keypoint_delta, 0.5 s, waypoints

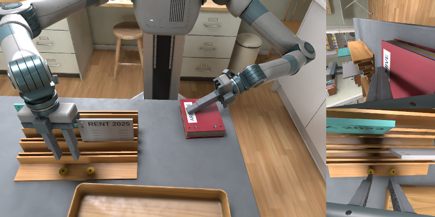R -242 583 388, 11 99 -12, 99 -12 -8, 42. L 128 625 621, -86 41 -30, 38 91 16, 0. Base. Camera 1479, 3 71 71, 100 -5 0

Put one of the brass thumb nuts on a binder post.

R487542475475496532475511526 L500501500502506502499498500 B500500500
